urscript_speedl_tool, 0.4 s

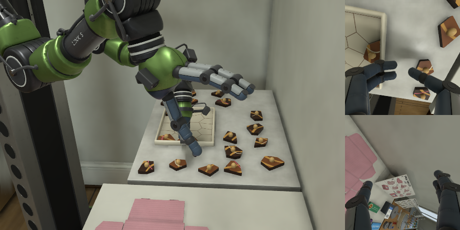R 54 270 482, 69 53 -49, 44 -85 -30, 126, tips 0 -75 146, 12 74 147, -12 74 147. L 10 637 1002, 0 100 4, -4 4 -100, 21, tips 0 19 130, 12 -18 131, -12 -18 131. Base. Camera 687, -2 47 88, 100 4 0

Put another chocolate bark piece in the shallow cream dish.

speedl(in_tool([0.000, 0.000, -0.001, 0.00, 0.00, 0.00]), a=5) # right
rq_move(0) # right
set_thumb([0.000, 0.000, 0.000]) # right
set_index([0.000, 0.000, 0.000]) # right
set_middle([0.000, 0.000, 0.000]) # right
speedl(in_tool([0.152, 0.139, 0.003, 0.02, 0.04, 1.34]), a=5) # left
rq_move(213) # left
set_thumb([0.000, 0.000, 0.000]) # left
set_index([0.000, 0.000, 0.000]) # left
set_middle([0.000, 0.000, 0.000]) # left
set_base([0.000, 0.000, 0.000])
